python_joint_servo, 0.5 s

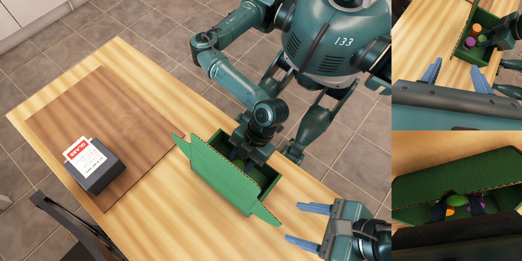R joints 92 6 -80 81 -114 94 -106, 542 36 51, 42 -2 -91, 4 100 0, 41. L joints 121 32 -122 48 -26 82 -68, 610 220 192, 14 -61 -78, -98 -22 0, 62. Torso joints 252. Base. Camera 786 123 741, -32 -33 -89, -66 75 -4
right.servo_j([1.598, 0.104, -1.404, 1.415, -1.992, 1.637, -1.842])
right.gripper.move(0.041)
left.servo_j([2.116, 0.566, -2.137, 0.843, -0.452, 1.428, -1.180])
left.gripper.move(0.062)
torso.move(0.252)
base.move(0.000, 0.000, 0.000)

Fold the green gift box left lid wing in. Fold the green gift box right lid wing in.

right.servo_j([1.597, 0.104, -1.405, 1.416, -1.993, 1.636, -1.841])
right.gripper.move(0.062)
